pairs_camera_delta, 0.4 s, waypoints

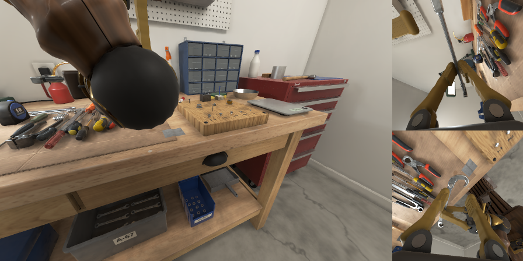R -125 -178 280, 0 89 45, 75 30 -59, 36. L -200 -103 255, -71 -32 63, 0 90 44, 4. Camera 171, 1 -90 -44

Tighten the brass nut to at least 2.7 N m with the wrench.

R: position x=-55 y=+33 z=-14 rotation rx=-0.5 ry=+2.4 rz=+1.6 | L: position x=+0 y=+0 z=+0 rotation rx=+0.1 ry=+0.1 rz=+0.0 grip=-4
